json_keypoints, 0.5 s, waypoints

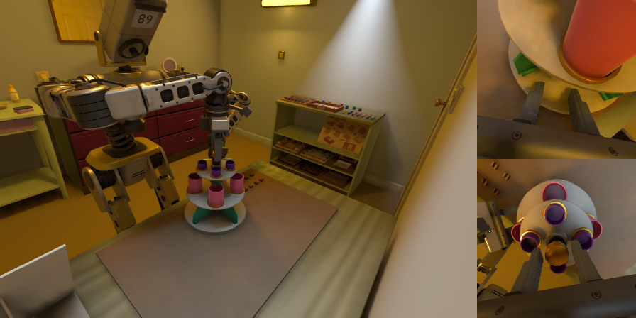R 461 18 239, 0 0 -100, 79 -61 0, 40. L 409 91 38, 52 -49 -70, -69 -72 0, 35. Base. Camera 883 -454 547, -52 72 -46, 79 61 6
{"right": {"points": [460.6, 17.8, 359.5, 436.7, 36.4, 239.5, 484.6, -0.5, 239.4]}, "left": {"points": [347.0, 150.3, 122.7, 390.0, 71.8, 38.4, 427.7, 111.2, 38.5]}, "base": [0.0, 0.0, 0.000]}

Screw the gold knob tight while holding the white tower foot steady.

{"right": {"points": [460.8, 17.6, 359.2, 444.6, 30.4, 239.2, 477.4, 5.2, 239.3]}, "left": {"points": [347.0, 150.5, 120.4, 390.0, 72.6, 35.4, 427.6, 112.1, 35.6]}}
